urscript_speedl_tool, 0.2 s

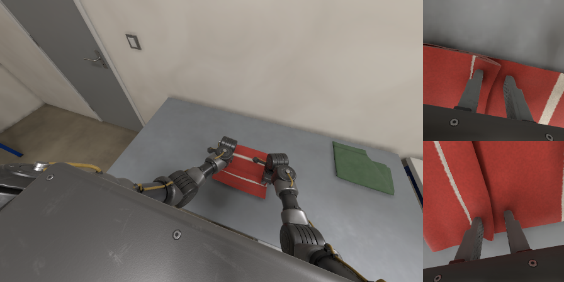R 291 805 318, -1 100 -1, 38 1 93, 30. L 66 804 410, -7 100 2, 38 1 93, 30. Base. Head 20 54. Camera 1626, 0 81 58, 100 0 0

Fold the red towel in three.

speedl(in_tool([0.001, 0.061, -0.002, 0.00, 0.00, 0.00]), a=5) # right
rq_move(186) # right
speedl(in_tool([-0.001, 0.062, 0.004, 0.00, 0.00, 0.00]), a=5) # left
rq_move(186) # left
set_base([0.000, 0.000, 0.00])
set_head([0.00, 0.00])
